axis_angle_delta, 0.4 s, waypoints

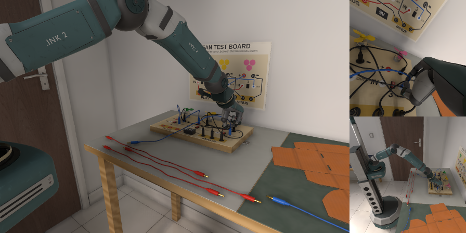R 680 -375 54, 11 10 -99, 72 -69 1, 0, tips 18 36 106, 19 54 109, 6 45 63. Base. Camera -124 -415 364, 90 30 -31, 31 -95 -3

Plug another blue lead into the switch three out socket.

position: -0.1 0.0 -1.6; rotation: 0.41 0.91 -0.04 0.7; thumb: 0.3 2.3 -1.6; index: 0.6 -2.3 -1.8; middle: 0.0 -0.1 0.0
base: 0.0 0.0 0.0
